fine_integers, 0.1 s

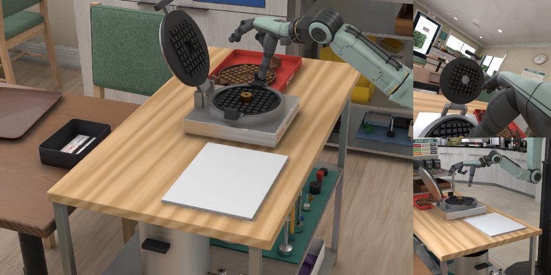R 595 60 1073, 54 6 -84, 82 -27 50, 115, tips 19 -13 147, 31 125 149, 8 126 150, -13 49 79. Base. Camera -391 1532 1785, 54 -69 -48, -80 -60 -3
59471,6030,107345,21861,16926,6958,11520,1926,-1302,14745,3107,12493,14897,798,12566,14971,-1344,4860,7918,0,0,0

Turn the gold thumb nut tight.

done
